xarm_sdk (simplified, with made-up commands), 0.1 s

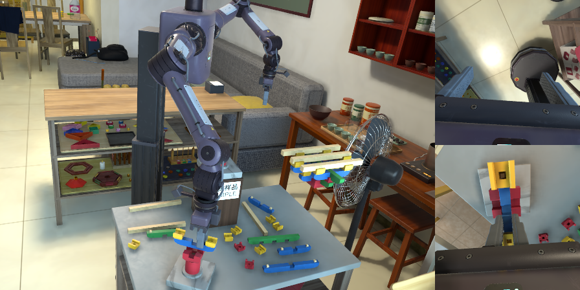R 258 -690 141, 0 0 -100, 11 99 0, 14. L 398 331 290, 0 0 -100, 0 -100 0, 110. Base. Camera 357 -1580 854, -8 91 -41, 99 14 10
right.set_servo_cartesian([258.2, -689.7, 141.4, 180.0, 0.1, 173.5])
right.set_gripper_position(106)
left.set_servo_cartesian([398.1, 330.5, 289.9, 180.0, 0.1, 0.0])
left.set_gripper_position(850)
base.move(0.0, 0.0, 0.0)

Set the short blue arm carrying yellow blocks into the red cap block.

right.set_servo_cartesian([258.3, -690.0, 140.6, 179.9, 0.0, 173.2])
right.set_gripper_position(2)
left.set_servo_cartesian([398.0, 330.6, 289.9, 180.0, 0.1, 0.0])
base.move(0.0, -0.2, 0.0)
